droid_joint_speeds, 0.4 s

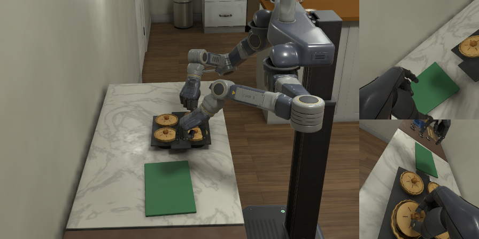R joints 47 50 -77 114 65 -79 -15, 387 -47 83, 0 0 -100, 33 94 0, 7, tips 16 30 124, 16 60 126, 6 44 67, -10 42 59, -22 41 54. L joints 90 94 -89 127 69 -60 45, 403 297 152, 0 0 -100, -100 -1 0, 55, tips 15 1 125, 15 -94 125, 6 -43 74, -10 -40 66, -21 -39 59. Torso joints 590. Base. Camera 408 1669 1021, 2 -87 -49, -100 -1 -3

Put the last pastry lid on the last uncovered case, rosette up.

[0.05, -0.05, -0.12, -0.03, -0.06, 0.09, -0.05, 1.00, 0.000, 0.000, 0.000, 0.000, 0.000, 0.000, 0.000, 0.000, 0.000, 0.000, 0.000, 0.000, 0.000, 0.000, 0.000, 0.00, 0.00, 0.00, 0.00, 0.00, 0.00, 0.00, 0.43, 0.000, 0.000, 0.000, 0.000, 0.000, 0.000, 0.000, 0.000, 0.000, 0.000, 0.000, 0.000, 0.000, 0.000, 0.000, 0.000, 0.000, 0.000, 0.000]
